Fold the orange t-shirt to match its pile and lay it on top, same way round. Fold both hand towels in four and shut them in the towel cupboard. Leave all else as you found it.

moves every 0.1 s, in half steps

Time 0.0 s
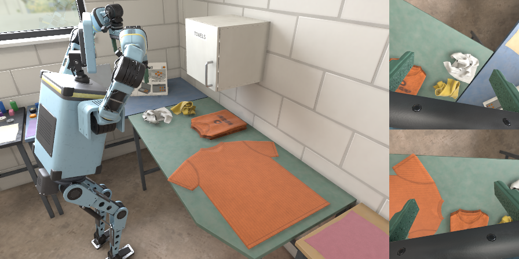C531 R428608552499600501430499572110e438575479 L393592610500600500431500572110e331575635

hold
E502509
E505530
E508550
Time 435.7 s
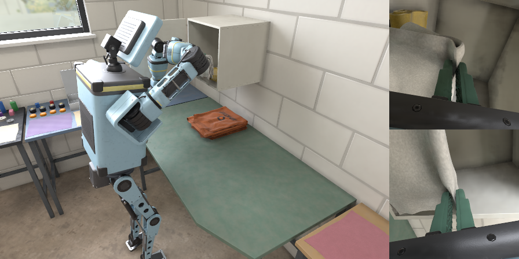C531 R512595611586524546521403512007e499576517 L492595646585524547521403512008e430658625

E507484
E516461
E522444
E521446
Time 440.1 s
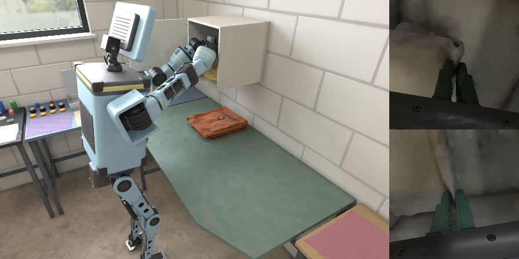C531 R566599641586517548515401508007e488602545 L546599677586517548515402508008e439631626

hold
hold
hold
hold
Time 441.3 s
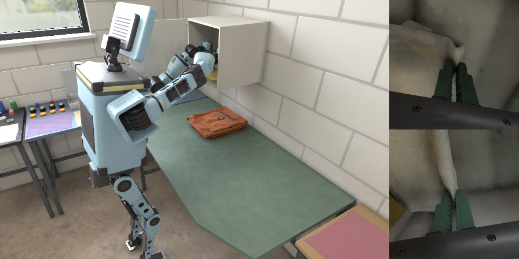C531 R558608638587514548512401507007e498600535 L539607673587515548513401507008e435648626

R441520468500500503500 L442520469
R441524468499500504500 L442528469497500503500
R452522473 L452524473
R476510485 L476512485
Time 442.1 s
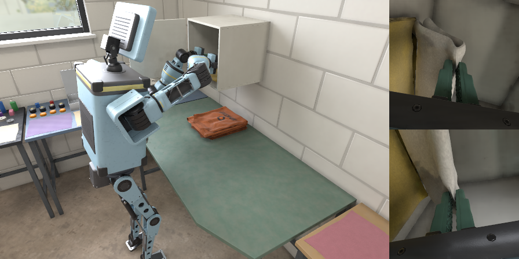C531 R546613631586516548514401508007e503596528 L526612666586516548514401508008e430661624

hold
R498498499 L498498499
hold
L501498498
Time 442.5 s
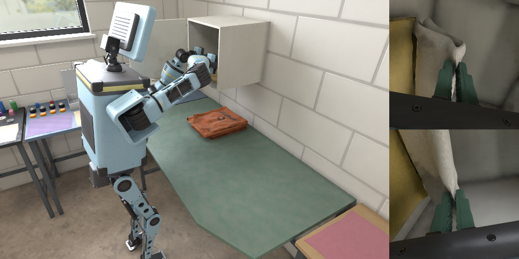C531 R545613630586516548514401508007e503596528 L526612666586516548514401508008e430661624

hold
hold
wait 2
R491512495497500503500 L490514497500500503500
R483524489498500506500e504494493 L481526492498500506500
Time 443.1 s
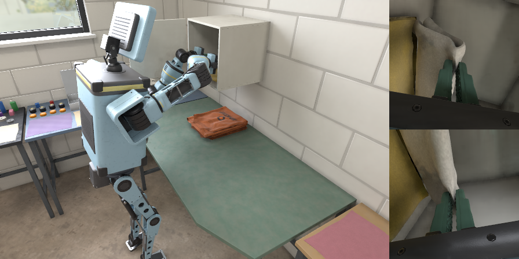C531 R545614630586518548515402509007e503596527 L525613665586517548515401508008e429661624

R479528488498500506500 L476532488498500506500
R479526488498500506500 L478530489498500506500
R481528489498500506500 L482530490498500506500
R485530490496500507500 L484530491496502507500
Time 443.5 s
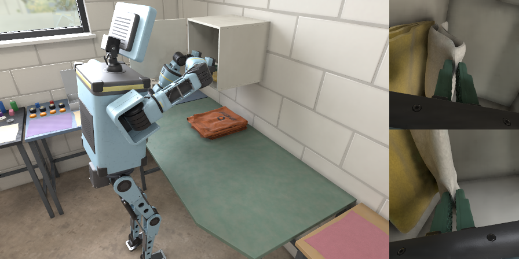C531 R540620627585522548519402510007e504596526 L521619663585522547519402510008e426667623

R486530491496500507500 L485534493496500507500e491518489
R485528493496500507500 L485530493496500507500
R488528492495500509500 L488530492495500509500
R491526495494500510500 L491526495495500509500
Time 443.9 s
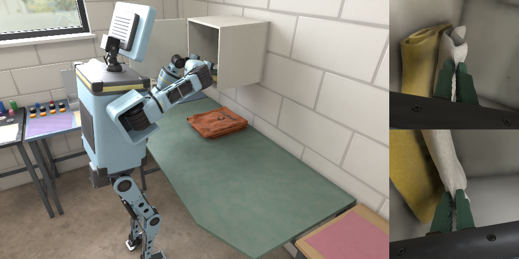C531 R538625626584527547524404513007e505597525 L518625661584527546524404513007e424670622

R493524496494502510500 L493526496495500509500
R493524496495502509500 L493524496495500509500
R494516498496500505500 L494514498
hold
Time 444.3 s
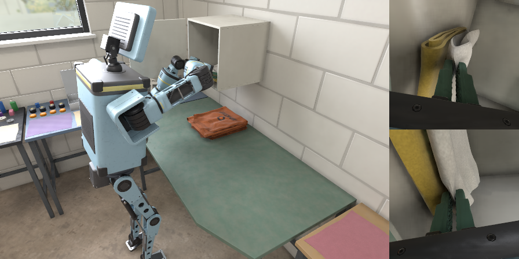C531 R536631625582535545530406517007e505598526 L516631660583534545530406516007e423672622

L500500500499500502500
hold
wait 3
R501500498
L502502501
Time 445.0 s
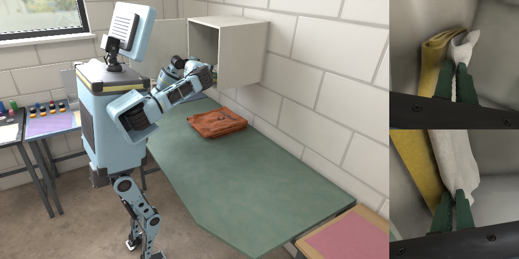C531 R536631625582535545530406517007e506598525 L516631660582535545530406517007e423671622

hold
hold
L500500500
hold
R500500500499500502505 L500498500499500502505
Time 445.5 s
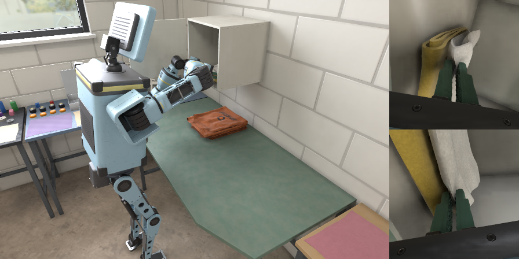C531 R536631625582535545530406517009e506598525 L516631661582535545531406517007e423671622

R500498500499500504500 L500496500499500504500
R499496502499500504506 L500496500499500504506
R500496500498500506500 L498496499498500506500
R497496500498500506509 L498496499498498506509
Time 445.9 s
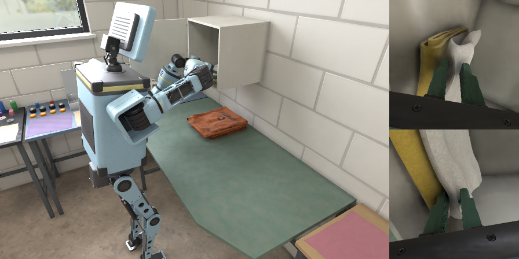C531 R536630625581539545534408518025e506598525 L516630661581539544534408518025e424669622

R500494500498500506500 L500494500496498505500
R493498496497500503504 L494496495497500503504
R481498489499500502500 L481498489
R470498485500500500504 L472500484500500500504
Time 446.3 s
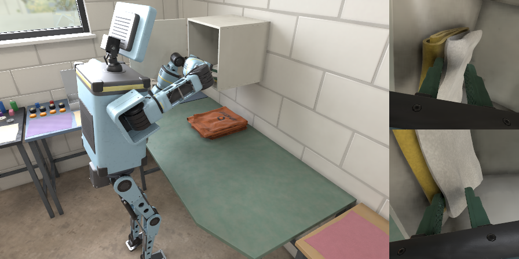C531 R533630623580541544536409520036e506597525 L513630659580541544536409519036e425669623

R469498484 L469498484
R463494479500500500505 L463494479500500500505
R449488470501500498500 L448490472501500498500e489522491
R437484466503500497505 L437486466503500497505e486524488
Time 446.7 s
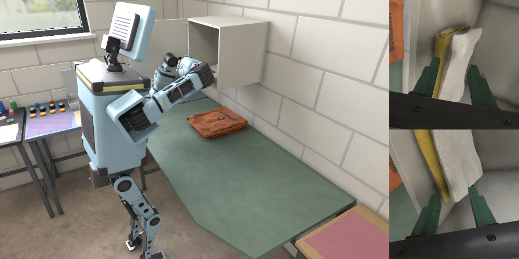C531 R523628618580540545535408519046e506594522 L503628653580539545534408519046e422673621

R433486464503500497500 L434486463
R433482464501500496504 L433482464503500497504
R434486463501502496500 L435486466501500496500
R449488473 L451488474
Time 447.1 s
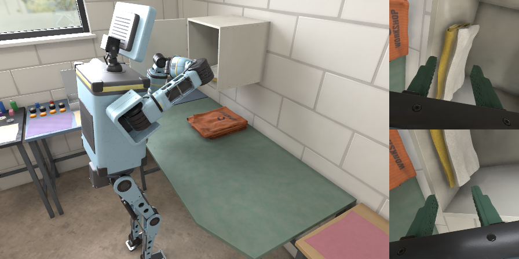C531 R509625610581536545532407517050e505589521 L489624645582536545532407518050e419677620

R476494488e492486501 L478494486500500500500
R496500499500500500500 L497500497
hold
hold
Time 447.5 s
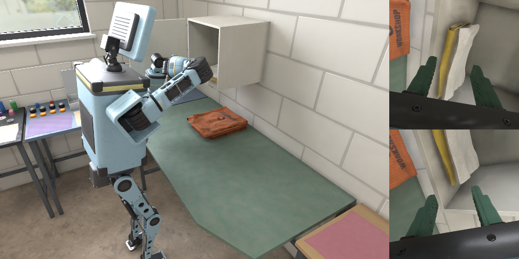C531 R507624609582536545532407517050e504588521 L488624645581537545532407518050e418677620

hold
R500498500
R500498500 L498498499
hold
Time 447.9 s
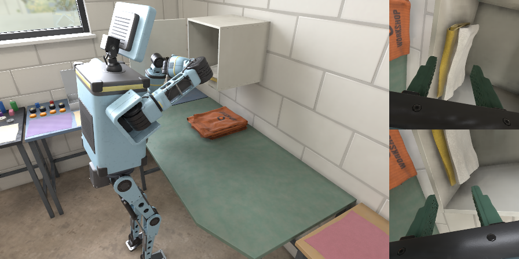C531 R507624609582536545532407517050e503587521 L487624645581536545532407517050e418677620

L500498500
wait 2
B499500500
B492499502
B479497506
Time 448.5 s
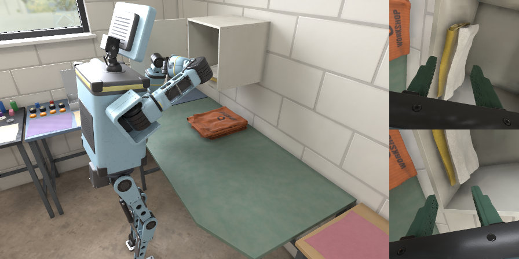C531 R507624609581536545532407518050e503587520 L487624645581537545532407518050e417677620

B465494511
B453492514
B445491516
B442491517
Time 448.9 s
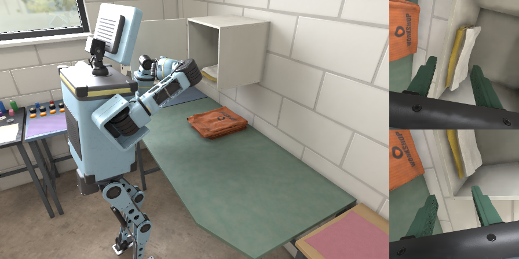C531 R489624599580536548531407519050e489587511 L468624634580536548531407519050e400677607

B445492517
B451493515
B460494513
B472495509
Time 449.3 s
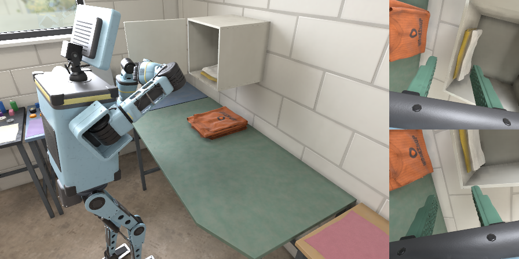C531 R469624587577536552530407520050e474587500 L446623621577536552530407520050e380677591

B487498504
hold
hold
R503504506
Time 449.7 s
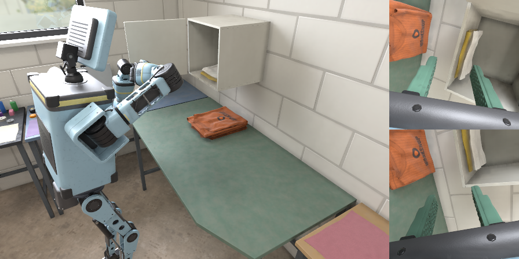C531 R467624586577536553530407520050e472587498 L444624620577537553530407521050e377677589

hold
hold
hold
hold
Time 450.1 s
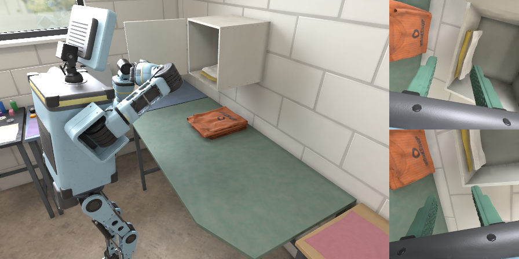C531 R467624586577536553530407520050e472587498 L444624619577536553530407520050e377677589

hold
hold
R507510487497500503500 L470502504492504491497
R516522476496500507500 L442504512483508483500
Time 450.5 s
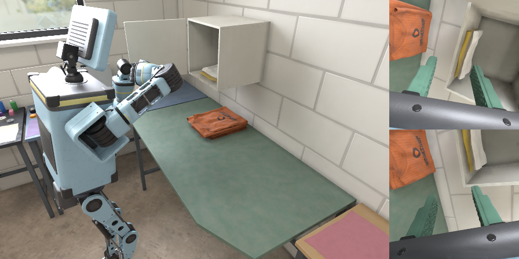C531 R467625585577537552531407521050e472588497 L441624620578536551528407522047e376678589

R520528472496500507500 L433506515480510480497
R520526472496500507500 L433504515482510479493
R522526473496500507500 L433504515482510479500e476524487
R520526472494500506500 L433504515482510481500e479518493
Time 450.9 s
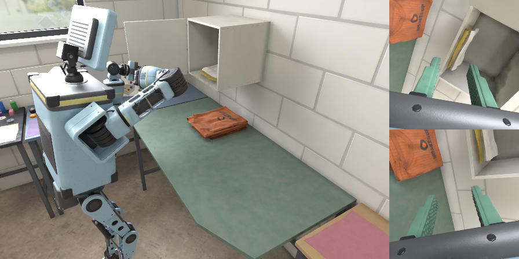C531 R472631579574543551536410524050e478590492 L426625623587529540515407534040e369684586

R520528466493500507500 L431502515478512486500e466508519
R522528462494500508500 L423496516473514490500e447498546
R522528462494500508500 L421496516472516491500e436494554
R522528462494500508500 L422496515470516493500e427494551
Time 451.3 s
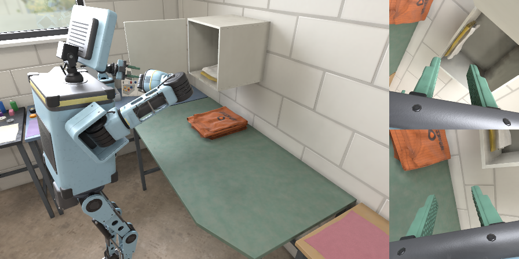C531 R476637571572549549541413528050e482592484 L410625626593526525511414550040e359685594

R522530459494500508500 L422496515470514493500e423496544
R522528459494500508500 L422492515470514490500e419494537
R522530459494500508500 L422494515470516490500e413496529
R523528461494500508500 L425492518472516491500e412492524
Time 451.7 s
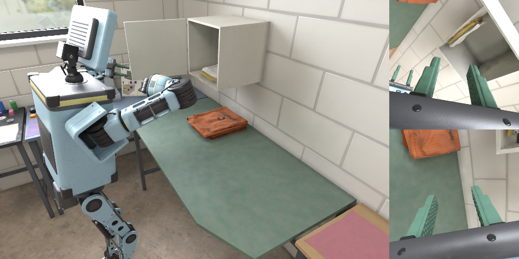C531 R481644562568556547546417532050e487596475 L392624630597524509512426567040e341684602

R523530458494502508500 L436492532470514495500e413482529
R525536454493500510500 L450494549467514501500e415470533
R527540454491500511500 L457494556466512502500e415460533
R526536455491500511500 L457492556467512504500e419456529
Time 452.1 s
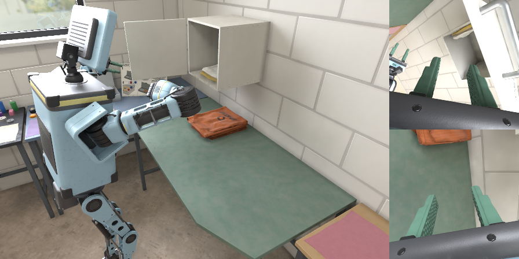C531 R487651553564563544552422536050e491599464 L380622639597523493519444581040e322678609

R525540454491500511500 L455494557467512504500e422452526
R523536455493500510500 L460492559467512504500e442448526
R522534462494500508500 L480494556469512508500e463442531
R519532471494500508500 L501492552470512512500e470430535
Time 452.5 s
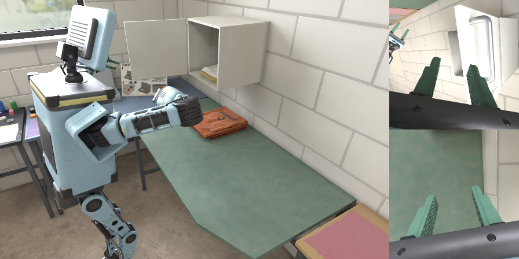C531 R492659543559570541557429540050e493603453 L372620651595523478529466590040e309666615

R516532473494500508500 L512494552470512515500e485428537
R514528475496502507500 L511492554470512515500e504426538
R513530473496502507500 L509492552470512515500e511422537
R514530472494500506500 L512492550473512512500e518418533
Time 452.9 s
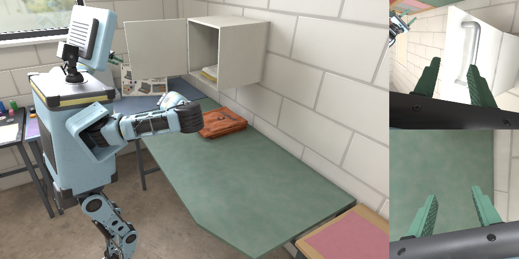C531 R495666537555575537562434542050e493606447 L375618663589527462541492591040e308649624

R513526476494500506500 L534494534483514508500e542432529
R513524479497500506500 L558496519494518503500e573450526
R512526480496500507500 L573500512500522500500e593456524
R512522480497500506500 L572498508501522501500
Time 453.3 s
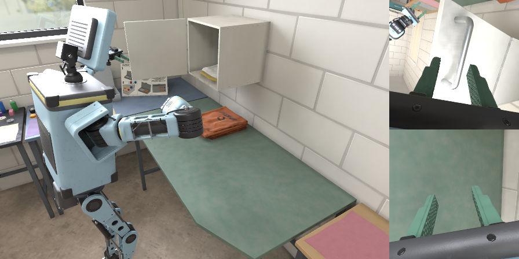C531 R498671532551579535565438545050e493609442 L385618669581526448554500584040e323636630

R506512489 L542496503501512501500
L513496499
R497498500
L499502501500500500500
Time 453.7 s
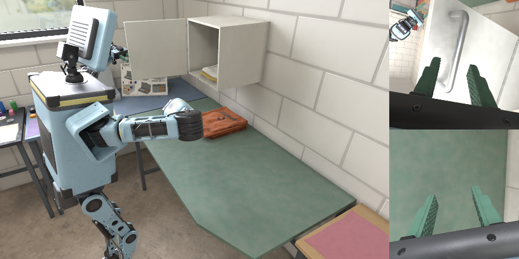C531 R498673531550579535565439545050e493610441 L391617669578527444559500581040e330632631

hold
hold
hold
hold
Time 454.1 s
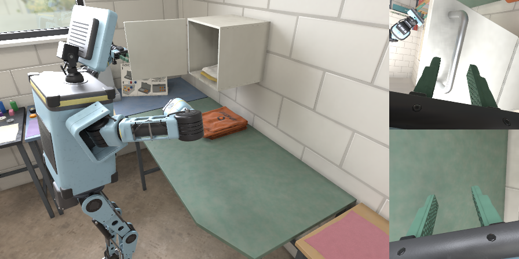C531 R499673531550579535565439545050e493610441 L391617669578527443559500581040e330631631

L499500501
L499502501
hold
L500500500
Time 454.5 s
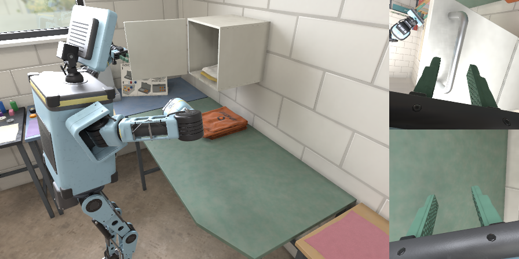C531 R499673531550579535565439545050e493610441 L391617669578527443559500581040e330631631

hold
hold
L516506490500500500497
L530510479e489522497
L537512475500500500497e487524496
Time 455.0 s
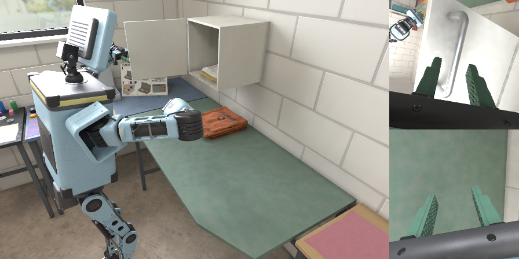C531 R499673531550579535565439545050e493610441 L394618667578527444559500581037e329634630

L534510475500500500493
L534512475
L531510478
L520506486
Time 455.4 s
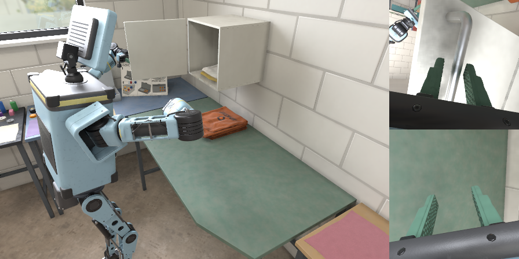C531 R499673531550579535565439545050e493610441 L401620662578527444559500581030e329639629

L507502496
hold
hold
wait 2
L501500501
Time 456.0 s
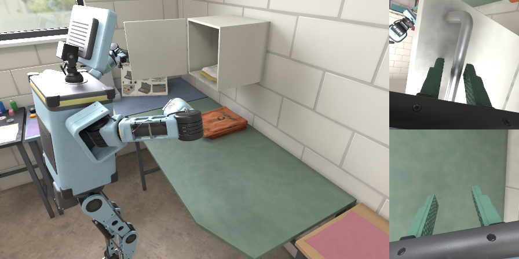C531 R499673531550579535565439545050e493610441 L402621661578527444559500581030e329640629

hold
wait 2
L500500500500500500490
hold
hold
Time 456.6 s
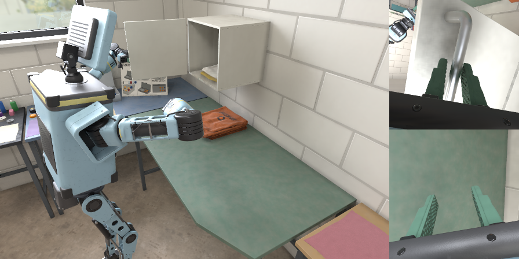C531 R499673531550579535565439545050e493610441 L403621661578527444559500581020e330639629

hold
L499500499500500500490
hold
L497500500
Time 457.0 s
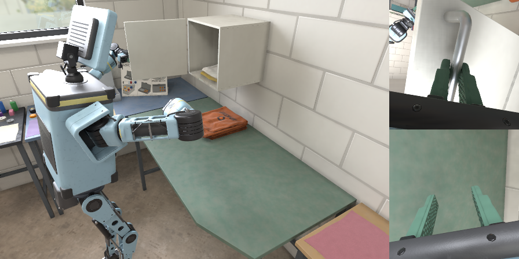C531 R499673531550579535565439545050e493610441 L403621661578527444559500581014e329640629

hold
L497500500499500499493
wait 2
L496500501
hold
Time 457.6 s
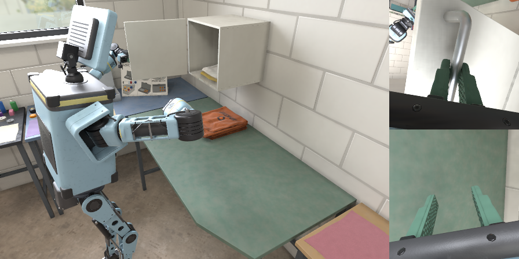C531 R499673531550579535565439545050e493610441 L403621661578527444559500581014e329640629

hold
L499500484499494501500
L503502466499490501500
L508502451499486501500
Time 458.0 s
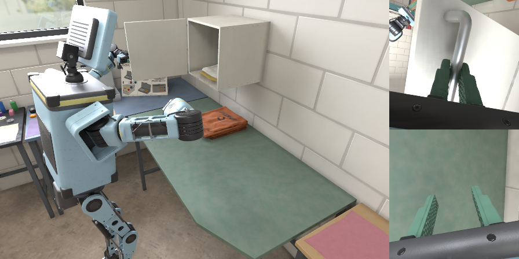C531 R499673531550579535565439545050e493610441 L404621656581527449553500584014e325644628

L512502441499486501500
L519502431499484501500
L523502427499484501500
L529502427499484501500e456516484
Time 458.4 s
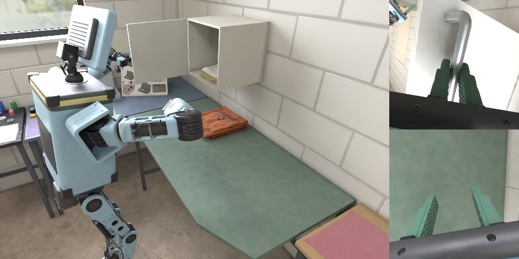C531 R499673531550579535565439545050e493610441 L408621644587527459543499591014e314652624

L532502427499484501500
L538502427499482501500
L540502430499482501500
L545502434497484500500
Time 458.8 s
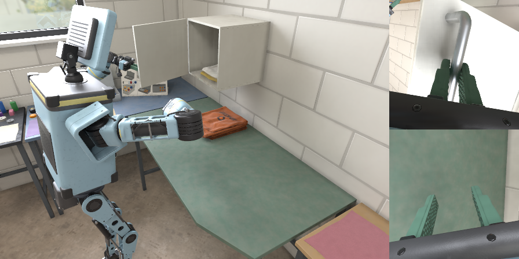C531 R499673531550579535565439545050e493610441 L419621627593527475526500596014e309652622

L547502437497484500500
L552502438497484500500
L556502440499486501500
L559502443499488501500
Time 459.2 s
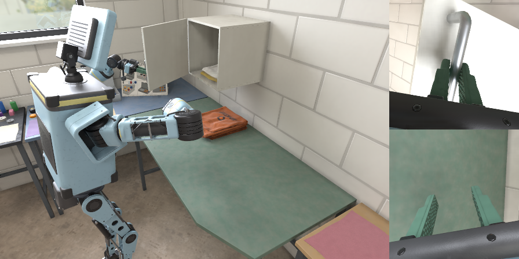C531 R499673531550579535565439545050e493610441 L431621615595527487513500599014e315652624

L560502447497488500500
L564502451499488499500
L567502454499488499500
L570502457497486500500
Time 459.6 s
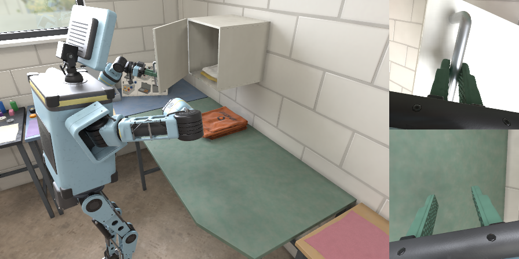C531 R499673531550579535565439545050e493610441 L445621605596527498502500600014e332655624

L567502463499488501500
L543502475500494500500
hold
hold
